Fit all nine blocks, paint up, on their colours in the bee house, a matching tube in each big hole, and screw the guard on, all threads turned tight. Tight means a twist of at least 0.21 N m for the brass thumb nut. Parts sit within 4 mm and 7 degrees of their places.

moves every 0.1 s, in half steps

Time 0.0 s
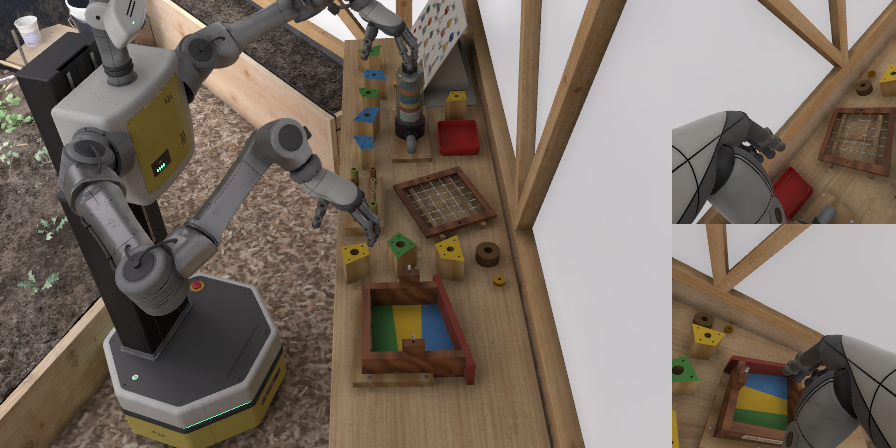C543 R485754511500600500593500463104t509490633i525612635m507613635r489613631e398737466 L514741645500600500407500537104t509510633i525388635m506387635r489387631e459736724

R498498499 L498498499
hold
Rr500489501
Rr499455493
Ri501500500r499437468
Rr500447443
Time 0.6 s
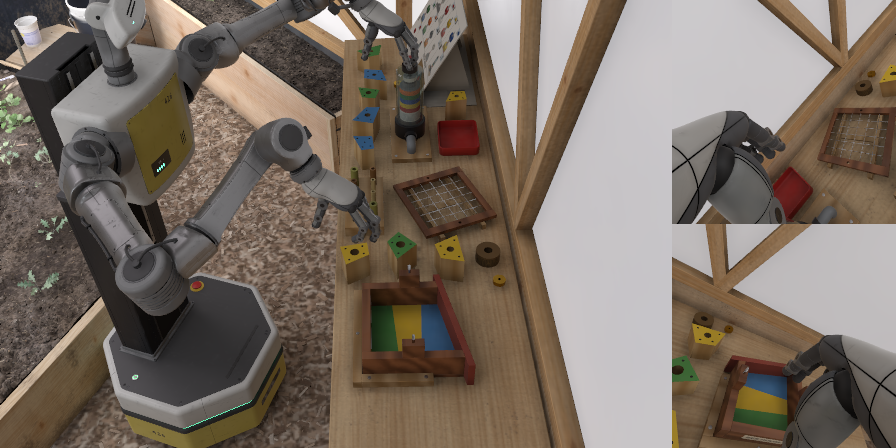C543 R485754511500600500593500463104t509490633i525612635m507613635r488567622e398737466 L514741645500600500407500537104t509510633i525388635m506387635r489387631e459736724

Rr500476450
hold
Rr501500492
Rt500502501i500499500r501500498
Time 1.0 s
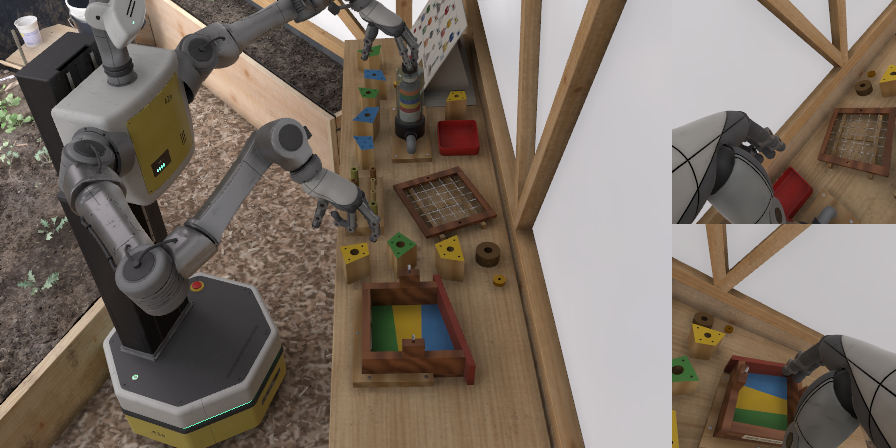C543 R485754511500600500593500463104t509490633i526612635m507613635r488543572e398737466 L514741645500600500407500537104t509510633i525388635m506387635r489387631e459736724

R498510507500496500500t501506501i500496501m500496500
R499526519500488500500t501509501i500493500m500493500
R502548535500480500500t502510500i500491500m500490500
R505570546500470500500t501507500i500496500m500495500
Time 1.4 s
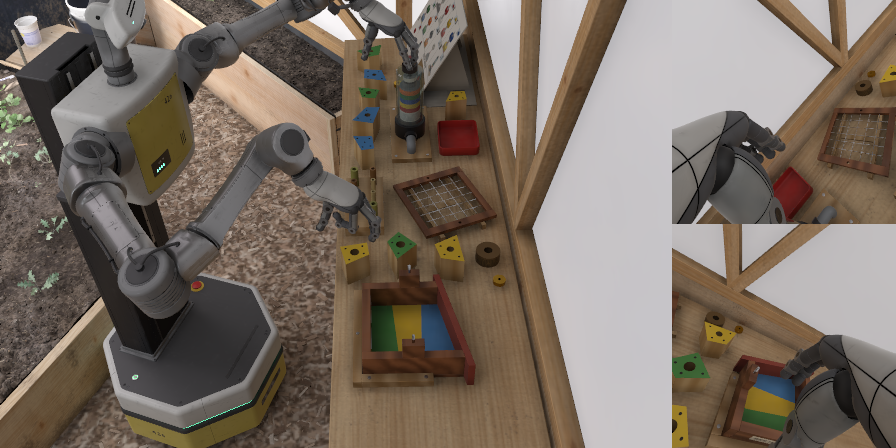C543 R485760515500600500596500470090t510499635i526604636m506606635r489543572e398740466 L514741645500600500407500537104t509510633i525388635m506387635r489387631e459736724

R506590559502462499500i500497500m500495500
R507600569501458498500t499496499i500496500m500497500r500500499
R507600567501460498500t500513501i499488500m500488499r500501497
R507590560502462499500t500501500i500499500m500498500r500501500
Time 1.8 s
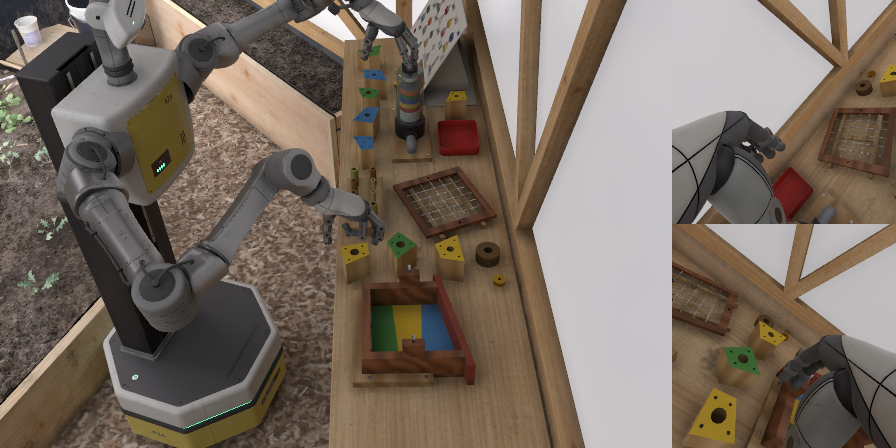C543 R487780529500600500600500498080t511502635i525597636m506599635r489543571e400753469 L514741645500600500407500537104t509510633i525388635m506387635r489387631e459736724

R505570546502470499500t500507500i500498500m500497500r501500500
R503548532499480498500t499495499i500505500m500504501r500499502
R499526519499488498500
R498510507
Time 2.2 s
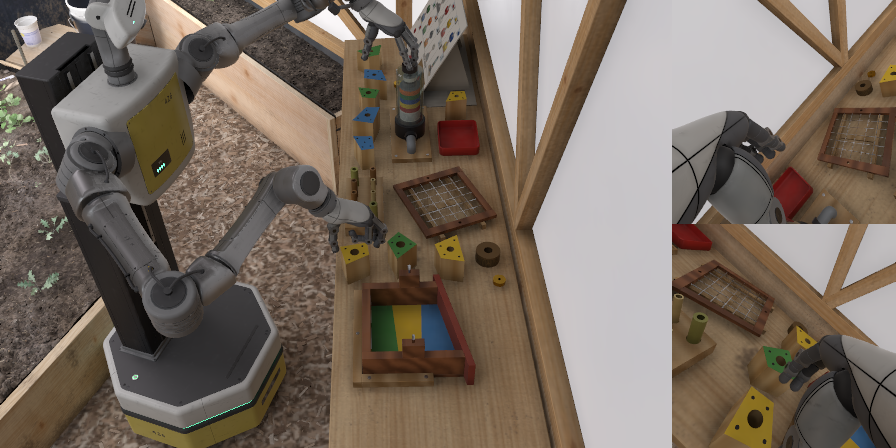C543 R488791536500600499599500515078t511504634i525599636m506598636r489543572e401760471 L514741645500600500407500537104t509510633i525388635m506387635r489387631e459736724

hold
R498498499
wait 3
R495496497
hold
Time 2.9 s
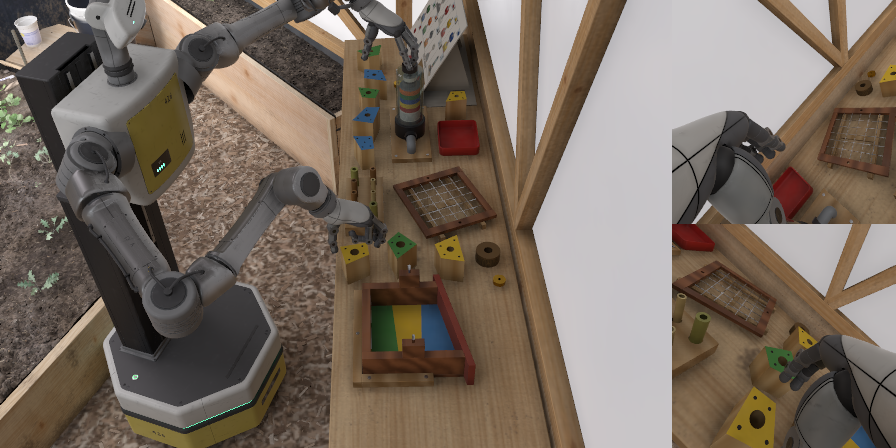C543 R488791536500600500599500515080t511503634i525599636m506599636r489543572e401761471 L514741645500600500407500537104t509510633i525388635m506387635r489387631e459736724

hold
hold
R498514507
R496530514e502516506
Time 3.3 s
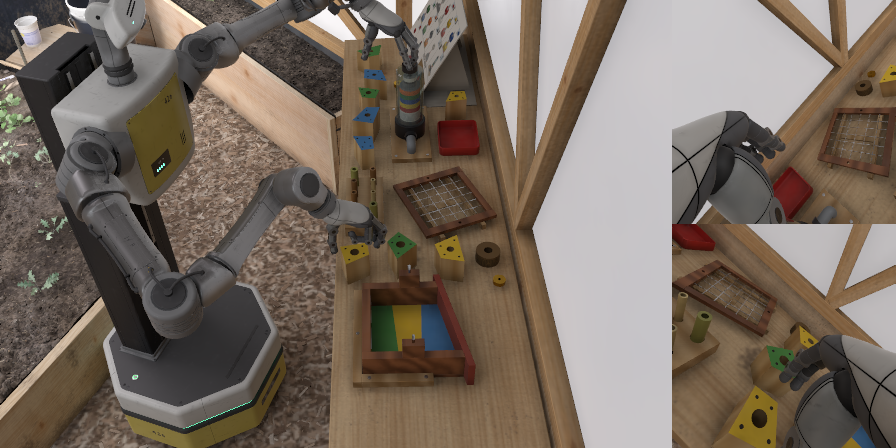C543 R488793537500600500599500515080t511503634i525600636m506599636r489543572e401761471 L514741645500600500407500537104t509510633i525388635m506387635r489387631e459736724

R496538514502500501500
R498536509
R499532502
R498524499
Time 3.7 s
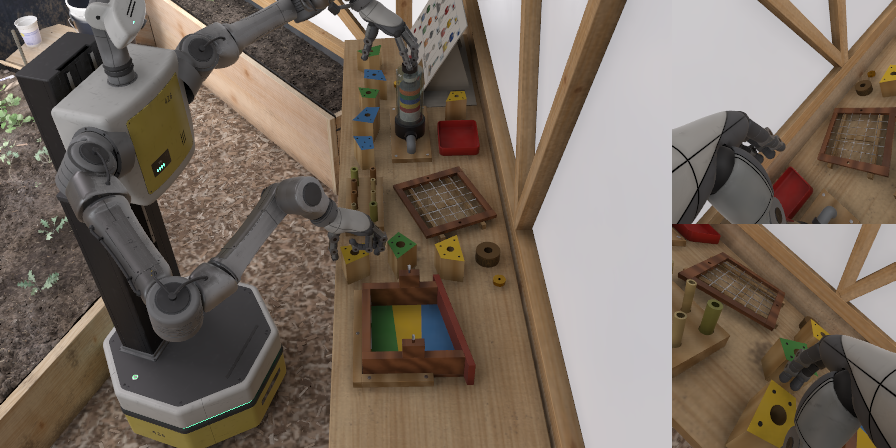C543 R488801539499600501599500515080t511503634i525600636m506599636r489543572e401765473 L514741645500600500407500537104t509510633i525388635m506387635r489387631e459736724

R496514499
hold
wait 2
Rt500502500i500498500m500497500
Rt501503500i500497500m500495500
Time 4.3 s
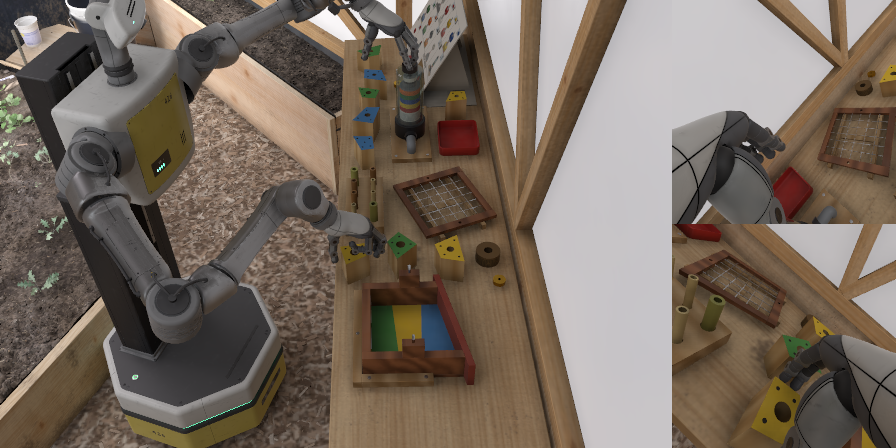C543 R488802539500600501599500515079t511503634i525599636m506598636r489543572e400767473 L514741645500600500407500537104t509510633i525388635m506387635r489387631e459736724

Ri500497500
Rt501503500i500496500m500495500
Rt501503500m500495500
Rt501503500i500496500m500495500
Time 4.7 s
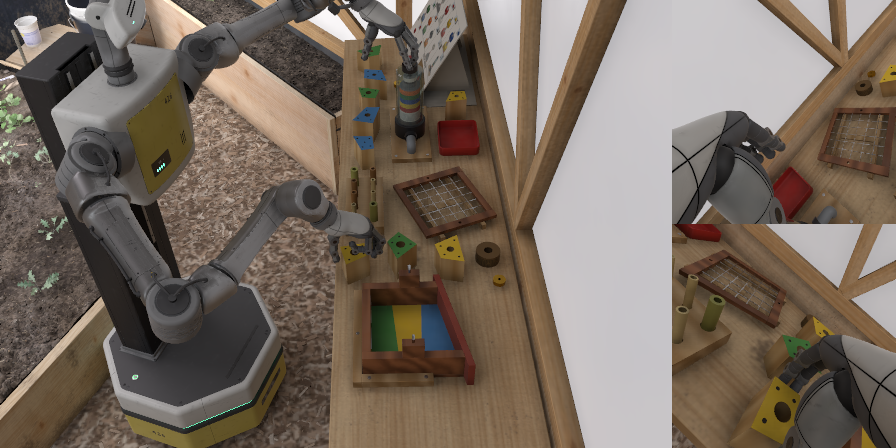C543 R488802539500600501599500515070t511507634i525595636m506592636r489543572e400767473 L514741645500600500407500537104t509510633i525388635m506387635r489387631e459736724

Rt501504500i500496500m500495500
Rt501504500m500494500
Rt501504500i500496500m500494500
Rt501504500i501496500m500494500
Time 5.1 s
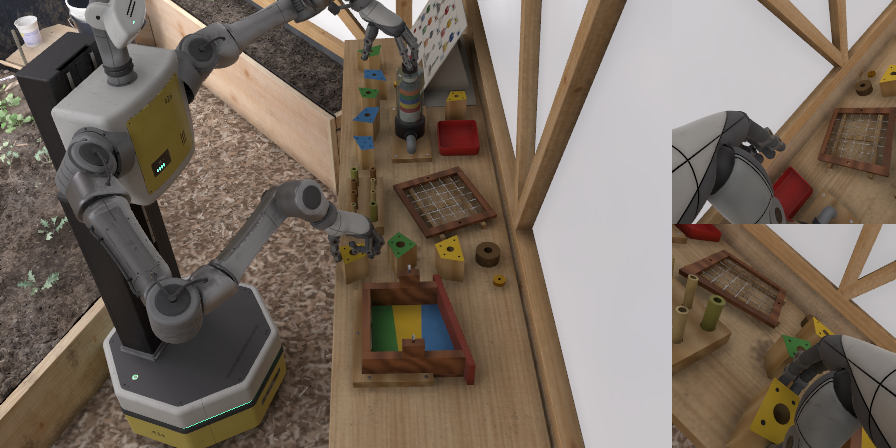C543 R488802539500600501599500515060t512511634i525590636m506586636r489543572e400767473 L514741645500600500407500537104t509510633i525388635m506387635r489387631e459736724

Rt500499500i501496500m500499499
Ri500495500
Ri500495500
Ri500495500
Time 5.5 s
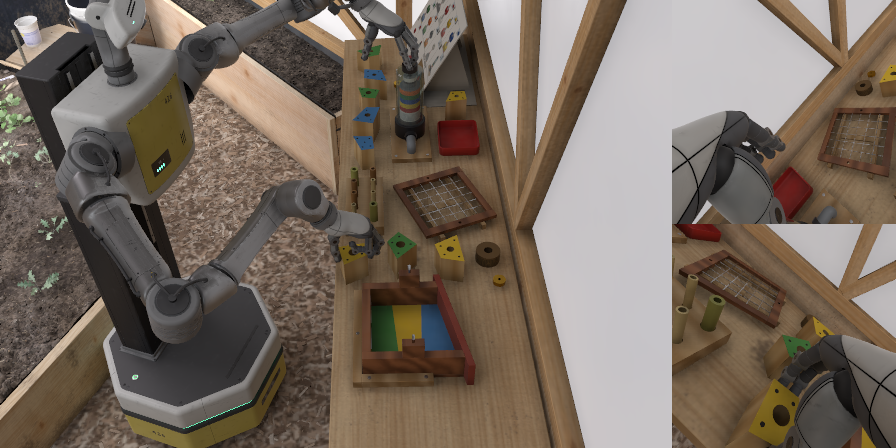C543 R488802539500600501599500515059t512510634i526585636m506585635r489543572e400767473 L514741645500600500407500537104t509510633i525388635m506387635r489387631e459736724

Rt501509500i500497500m500497500r500501499
Rt501518499i499494499m500493499r500500497
Rt502525497i499491498m500490498r500500497
Rt501523497i499490498r500500497
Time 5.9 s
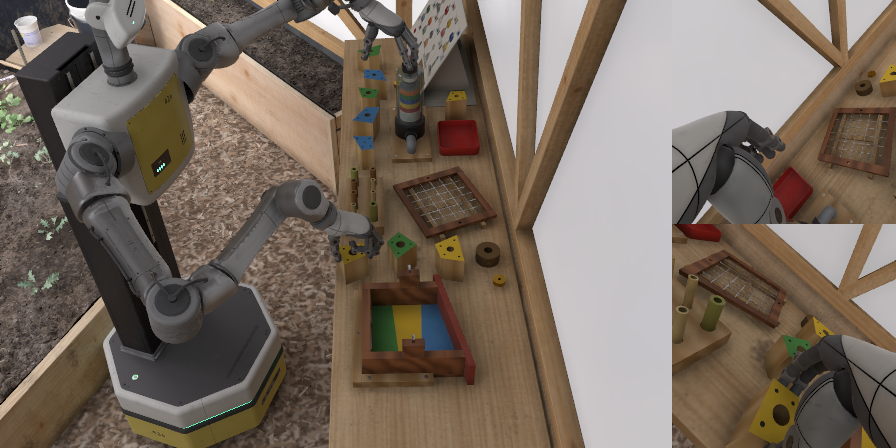C543 R488802539500600501599500515055t512513634i526585636m506584635r489543569e400767473 L514741645500600500407500537104t509510633i525388635m506387635r489387631e459736724

Rt501523496i499487498m500488497r500500497
Rt501523496r500500497
Rt501523496r500500497
Rt501523497r500501497
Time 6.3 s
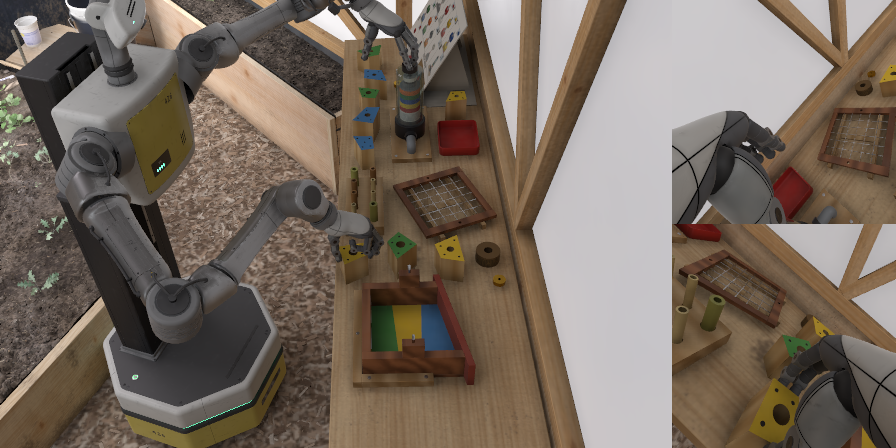C543 R488802539500600501599500515055t512513634i526584635m507583635r489543566e400767473 L514741645500600500407500537104t509510633i525388635m506387635r489387631e459736724

Rt501523497r500501497
R498484499t501523497r500501497
R498462499t501523496
R498434499t501523496i498488498r500501498
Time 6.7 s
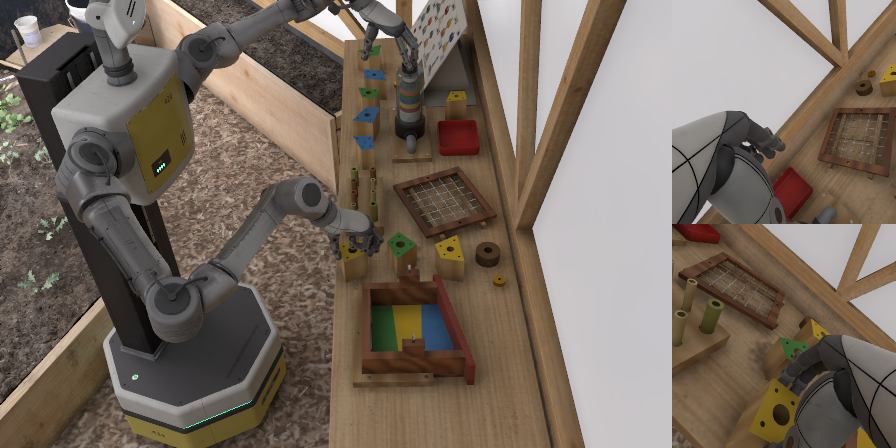C543 R488799539500600501599500515055t512513634i526584635m507583635r489545562e401765472 L514741645500600500407500537104t509510633i525388635m506387635r489387631e459736724

R498412499t501523496
R493402491500502500500t501523497r500502499
R483408478t501523497
R468430455500502500500t501523497
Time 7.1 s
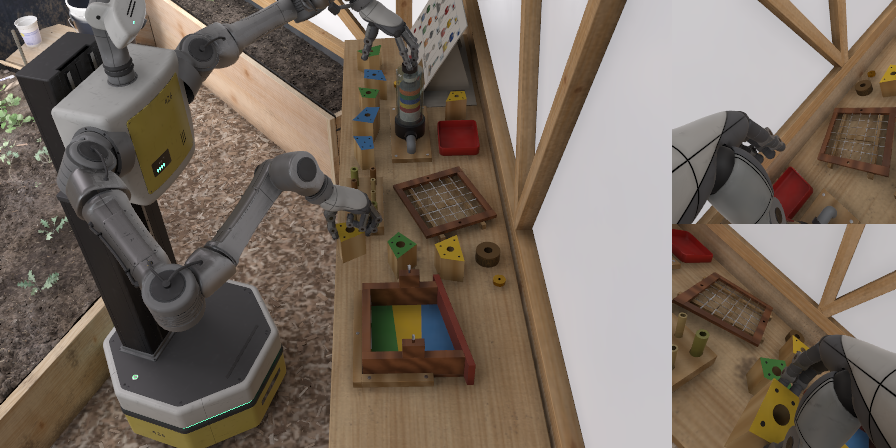C543 R487781537500600500599500514055t512513634i526584635m507583635r489547560e402754470 L514741645500600500407500537104t509510633i525388635m506387635r489387631e459736724

R453458430500502500500t501523497
R441482409500504500500t501523497e412476446
R432498395500506500500t501523497
R433504388500506500500t501524497
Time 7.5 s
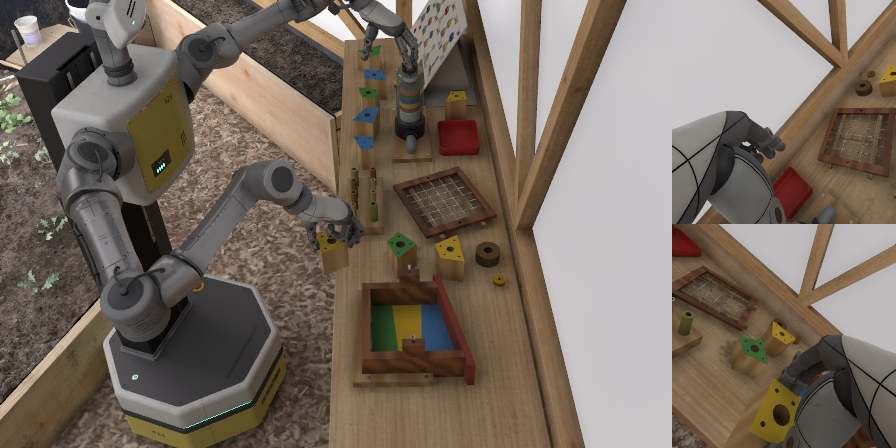C543 R476775520501600500599499512055t512513634i526584635m507583635r489547560e385749460 L514741644500600500407500537104t509510633i525388635m506387635r489387631e459736724

R438508385501506502500t501524497 L496498501
R459510393501506502500t501524497
R487510410499508502500t501524496
R524510437499508502500t501524496
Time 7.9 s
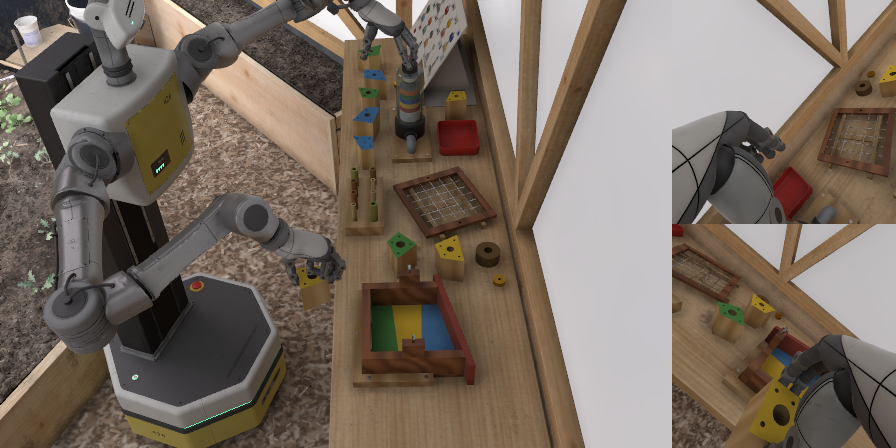C543 R467777498500600501600500507055t512513634i526584635m507583635r489547560e366745454 L513741645500600500407500537104t509510633i525388635m506387635r489387631e459736724

R560510462500508500500t501523496
R593508490500506500500t501523497
R614506513498506501500t501523497
R625506531498506499500t501523497
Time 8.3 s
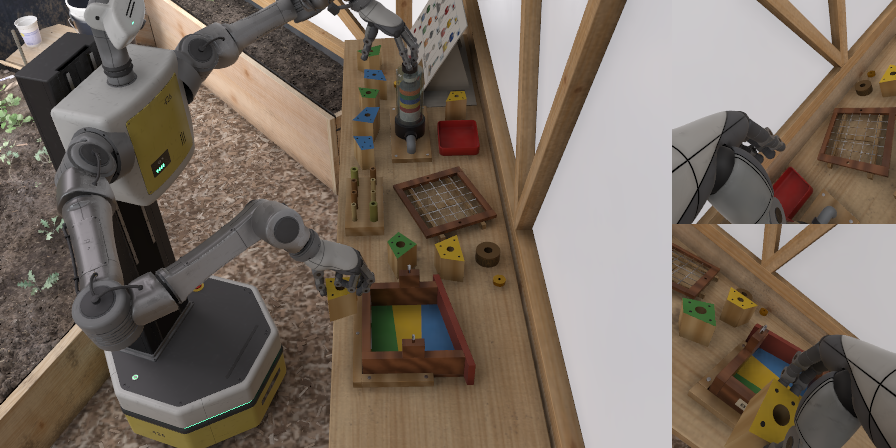C543 R485780494499600501600501502055t512513634i526584635m507583635r489547560e380749458 L514741644500600500407500537104t509510633i525388635m506387635r489387631e459736724

R626504539498506499500t501523497
R615502540498506499500t501523497
R600502536t501523497i499489499e594500560
R574504527499504496500t501523497e568498547
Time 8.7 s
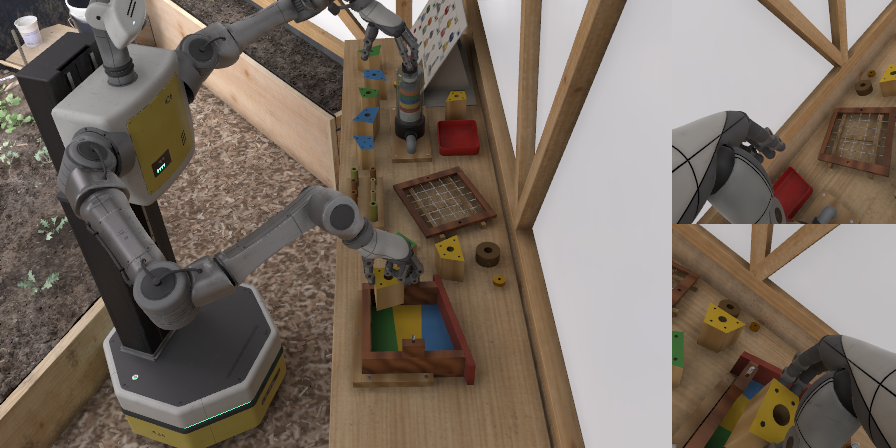C543 R509781500498600501600502499055t512513634i526584635m507583635r489547560e403751470 L514741645500600500407500537104t509510633i525388635m506387635r489387631e459736724

R544510516t501523497
R519512507t501523497
Rt501523497
Rt501523497
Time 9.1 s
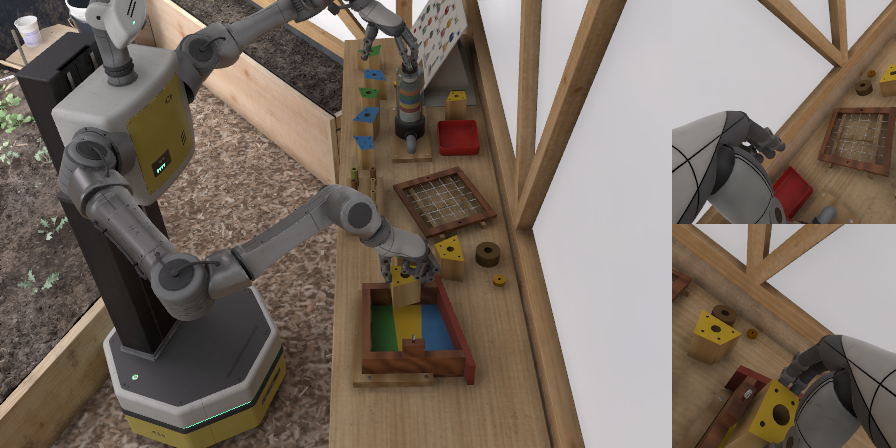C543 R515784502499600501600501498055t512513634i526584636m507583635r489547560e408751474 L514741645500600500407500537104t509510633i525388635m506387635r489387631e459736725

R499498502t501523497
Rt501523497
Rt501523497
R500500500499500498500t500523497
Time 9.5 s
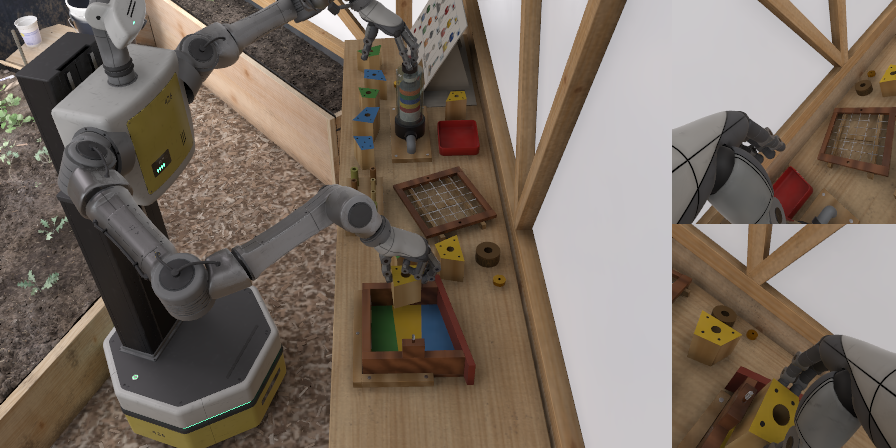C543 R515784503499600501600501498055t512513634i526584636m507583635r489547560e408751474 L514741645500600500407500537104t509510633i525388635m506387635r489387631e459736725

R500508500t500523497
R498522501t500523497
R498534501t500523497
R498542501t500523497
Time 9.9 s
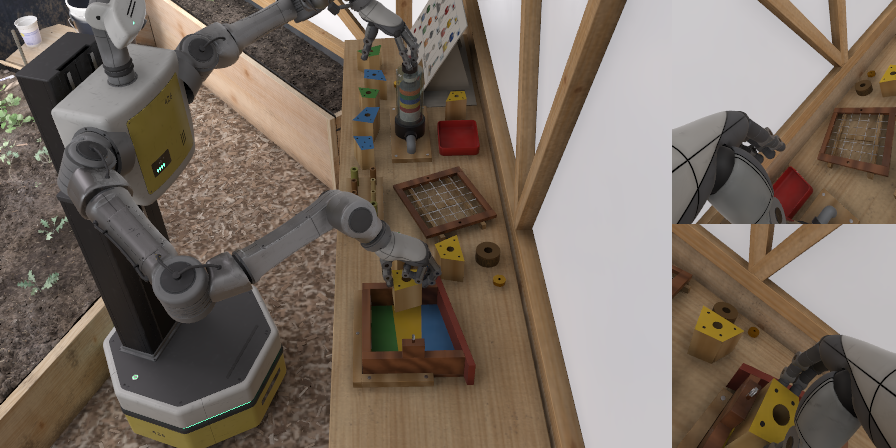C543 R516788503500600500600500497055t512513634i526584636m507583635r489547560e407754474 L514741645500600500407500537104t509510633i525388635m506387635r489387631e459736725

R497544503t500523497
R497542505t500523497
R497534505t500523497
R496526501t500523497
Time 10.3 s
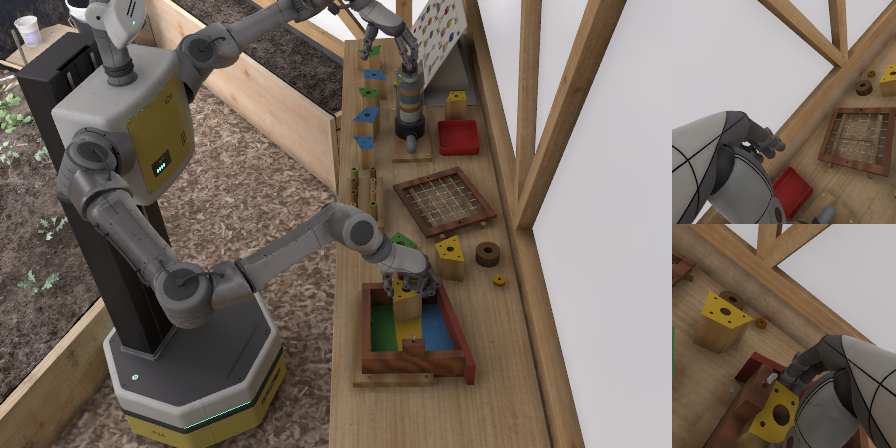C543 R516797504500600500600500498055t512513634i526584636m507583635r489547560e407759475 L514741645500600500407500537104t509510633i525388635m506387635r489387631e459736725

R496516501t500523497
R498506501t500523497
Rt500523497
R498498501502500499500t500524497i499489498
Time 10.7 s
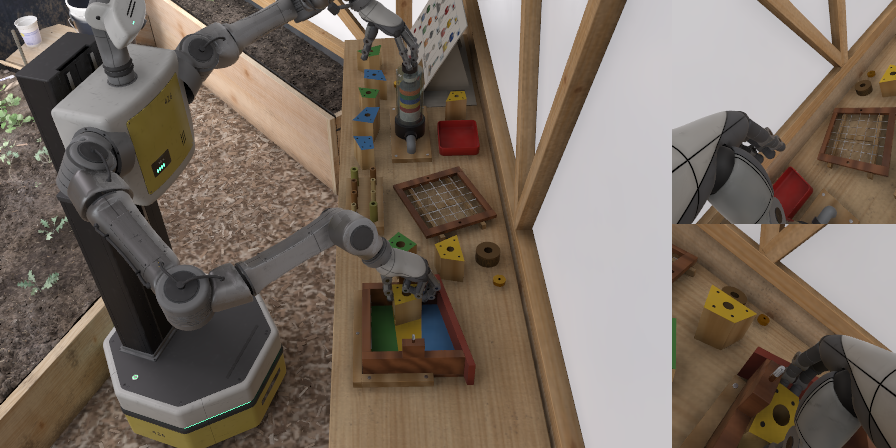C543 R516799504500600500600500498055t512513634i526584636m507583635r489547560e407761475 L513741645500600500407500537104t509510633i525388635m506387635r489387631e459736725

Rt500524497
Rt500524497
Rt500512499i500494500m500494499
Rt500500499i500500501m500500501
Rt500499500i500501500m500501500
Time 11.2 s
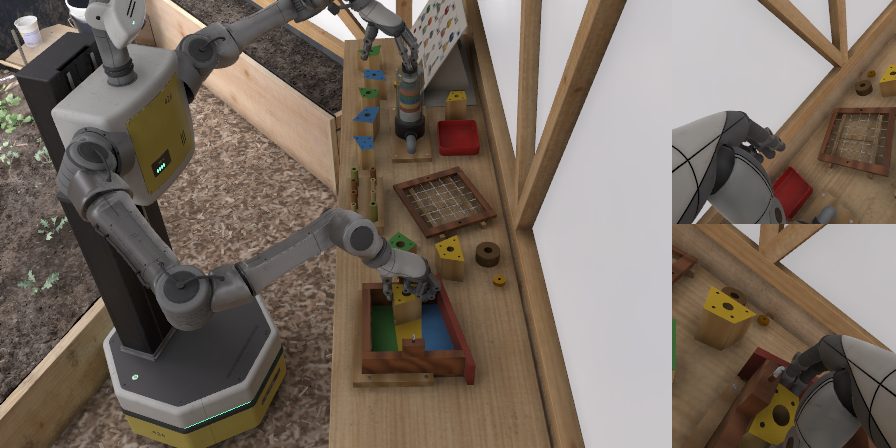C543 R516799504500600501600500498057t512511634i526585636m507584636r489547560e406761475 L514741645500600500407500537104t509510633i525388635m506387635r489387631e459736725

hold
Rt500500501i500501499m500501499
Ri500501500m500501500
Rt499496500i500505500m500505500
Rt500497499i500506500m500507500r500498505
Rt500499500r500497507
